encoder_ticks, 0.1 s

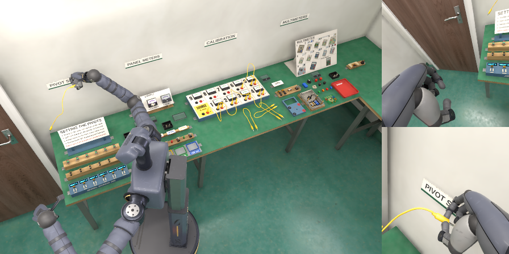R joints 61 61 -12 94 44 -93 44, 579 -514 453, 40 8 -91, 74 -61 27, 0, tips 18 36 105, 19 56 107, 6 45 63, -10 42 56, -22 41 51. L joints 96 72 -69 117 97 -74 29, 468 246 372, -8 -19 -98, -93 38 0, 11, tips 17 -28 106, 17 -65 107, 6 -43 74, -10 -40 66, -21 -39 60. Torso joints 718. Base. Camera -222 745 1851, 4 -59 -80, -100 -10 2
2745,2742,1914,3122,2547,993,2546,0,18,36,105,19,56,107,6,45,63,-10,42,56,-22,41,51,3135,2873,1262,3381,3157,1204,2381,11,17,-28,106,17,-65,107,6,-43,74,-10,-40,66,-21,-39,60,718,0,0,2048

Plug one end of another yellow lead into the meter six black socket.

2864,2709,1897,3048,2583,995,2434,0,21,55,93,23,37,93,6,44,63,-10,42,56,-21,40,52,3135,2873,1262,3381,3158,1204,2380,11,17,-28,106,17,-65,107,6,-43,74,-10,-40,66,-21,-39,60,718,0,0,2048
